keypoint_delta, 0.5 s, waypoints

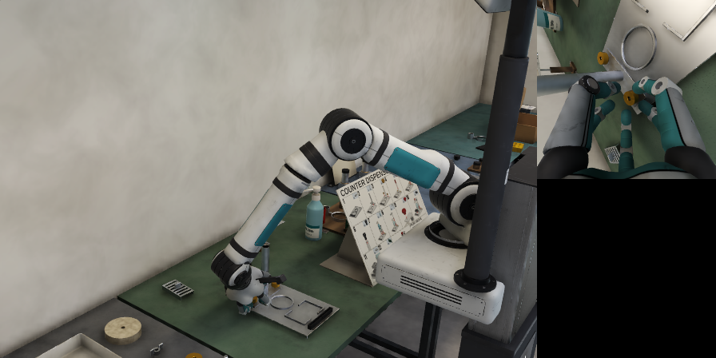R -15 897 1416, 21 71 67, -76 55 -34, 40, tips 0 -28 146, 27 -8 147, 16 23 147, -17 22 147, -26 -9 147. Base. Camera 943, 1 37 93, 100 -3 0

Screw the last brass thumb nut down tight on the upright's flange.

R500499501444499519555504478t500500500i500500500m500500500r500500500l500500500 B500500500
